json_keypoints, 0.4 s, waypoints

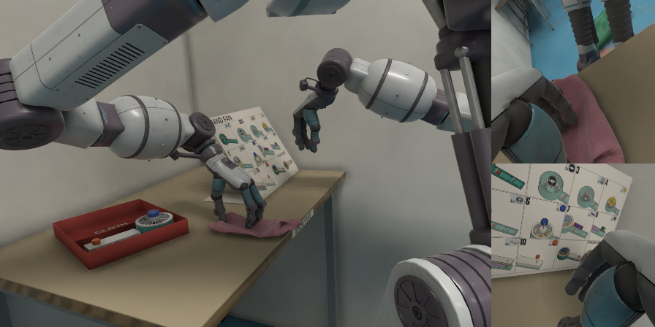R 613 -36 160, 1 0 -100, 99 17 1, 32, tips 22 32 153, 30 84 155, 6 84 154. L 452 234 21, 2 1 -100, 64 77 2, 58, tips 21 -19 153, 30 -97 154, 6 -97 154. Base. Camera -432 378 358, 96 -20 -21, -22 -97 -8
{"right": {"points": [612.0, -36.2, 279.7, 587.7, -40.7, 159.5, 638.9, -31.9, 160.0], "thumb": [21.6, 31.8, 153.4], "index": [30.3, 84.1, 154.9], "middle": [5.9, 84.3, 154.2]}, "left": {"points": [449.4, 233.0, 141.5, 476.5, 263.9, 22.2, 426.7, 204.2, 20.8], "thumb": [21.3, -18.6, 153.2], "index": [29.9, -96.8, 154.3], "middle": [5.6, -96.5, 154.4]}, "base": [0.0, 0.0, 0.000]}

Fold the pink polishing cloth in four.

{"right": {"points": [611.9, -36.3, 279.9, 587.6, -40.9, 159.7, 638.8, -32.0, 160.2], "thumb": [21.3, 31.4, 153.6], "index": [30.2, 84.1, 154.9], "middle": [5.8, 84.5, 154.5]}, "left": {"points": [451.9, 236.4, 141.7, 486.0, 275.4, 22.7, 422.7, 199.6, 20.7], "thumb": [21.2, -6.1, 153.2], "index": [30.0, -106.9, 154.3], "middle": [5.5, -106.8, 154.4]}, "base": [0.1, 0.0, 0.000]}
